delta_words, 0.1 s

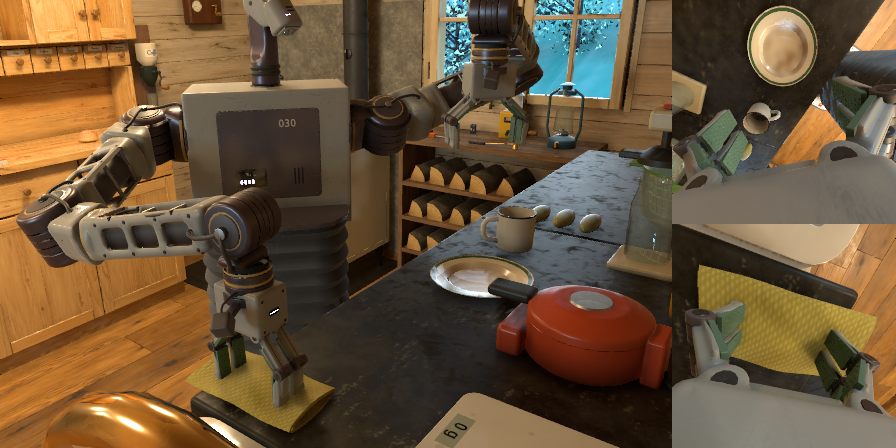R -118 467 677, 1 100 0, -79 1 61, 98. L 270 230 1059, 0 100 0, -99 0 -12, 112. Camera 1383, -1 34 94, 100 3 0

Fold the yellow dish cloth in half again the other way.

R left 14 down 5 away 11 tipnear 1 tipright 1 close 1 L right 0 tipaway 0
